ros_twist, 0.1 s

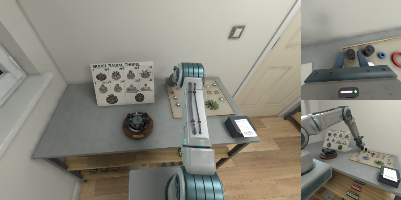R 834 -101 47, 70 -9 -71, -13 -99 0, 40. Base. Head -5 48. Camera 2 143 768, 67 -6 -74, -9 -100 0

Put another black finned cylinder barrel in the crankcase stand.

twist: {linear: {x: 0.010, y: -0.004, z: -0.017}, angular: {x: 0.00, y: 0.00, z: 0.00}}
gripper: {position: 0.040}
cmd_vel: {linear: {x: 0.000, y: 0.000}, angular: {z: 0.00}}
head: {pan: 0.00, tilt: 0.00}
